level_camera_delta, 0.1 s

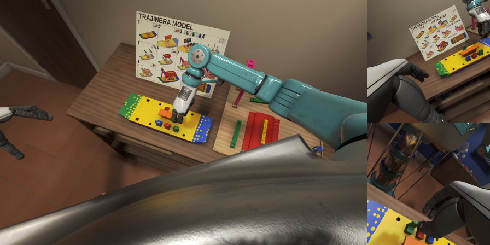R -5 537 298, -7 100 -2, -54 -6 -84, 18, tips 15 30 124, 21 63 125, 4 63 125. L -415 418 173, 29 95 -8, -27 0 -96, 96, tips 15 12 123, 21 -106 124, 4 -106 125. Base. Head -17 63. Camera 681, 0 89 45, 100 0 0

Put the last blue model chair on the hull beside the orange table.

R521505509499520500501t500500500i500500500m500500500 L500500500500500500500 B500500500 E501499
